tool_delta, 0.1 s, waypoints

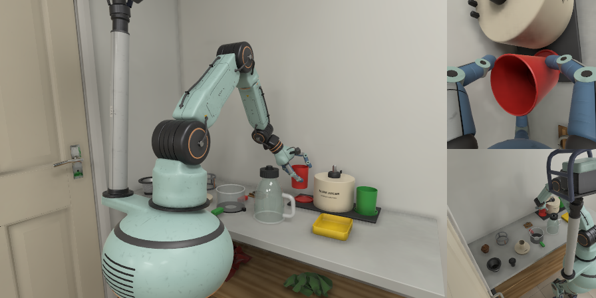R 331 314 1168, 68 73 7, -73 68 -7, 77, tips 0 -48 146, 40 23 147, -40 23 146. Base. Camera 449, 0 17 99, 100 2 0

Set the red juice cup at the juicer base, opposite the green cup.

R500500518501499499486t500507499i489493498m511493498 B500500500
